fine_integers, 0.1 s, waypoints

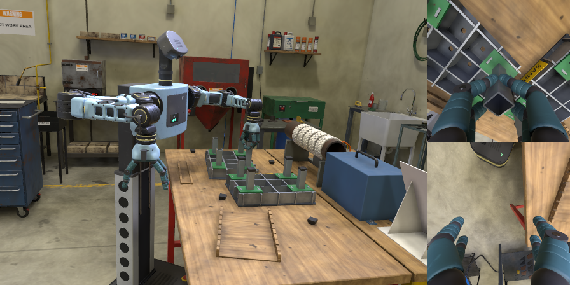R 274 -508 213, 0 0 -100, 91 41 0, 112, tips 19 -64 131, 19 64 131, -19 64 131, -19 -64 131. L 400 285 165, -2 -2 -100, 94 -34 -1, 0, tips 20 7 129, 19 -8 130, -19 -9 130, -19 10 130. Base. Camera 820 -1365 619, -34 91 -25, 93 37 6
27392,-50789,21309,-17083,-26344,-1,11170,1873,-6448,13076,1857,6420,13117,-1857,6389,13139,-1857,-6386,13111,40019,28458,16528,25670,18022,-440,0,1970,732,12905,1857,-815,12990,-1857,-949,13012,-1857,1021,13016,0,0,0

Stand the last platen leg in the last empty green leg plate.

27312,-50760,21337,-16988,-26418,-9,11170,1872,-6483,13072,1857,6482,13113,-1857,6394,13134,-1857,-6476,13202,40019,28458,14528,25665,18024,-433,0,1795,-1564,11510,1957,2776,10199,-1757,2754,10113,-1757,-2667,10131,10,19,-3
